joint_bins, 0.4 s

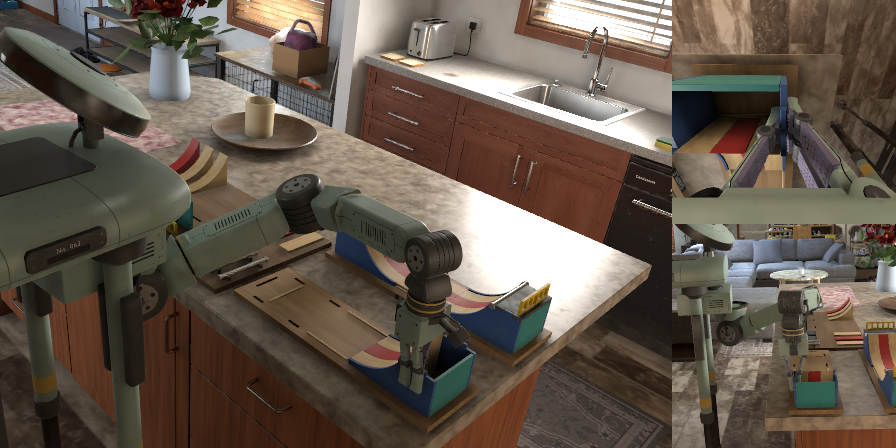R joints 26 114 83 82 68 98 -15, 413 -521 75, 1 -3 -100, -99 10 -1, 5. Torso joints 609. Base. Camera -447 -927 837, 73 51 -46, 62 -78 10

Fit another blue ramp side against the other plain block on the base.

127 132 125 126 126 131 128 34 128 128 128 128
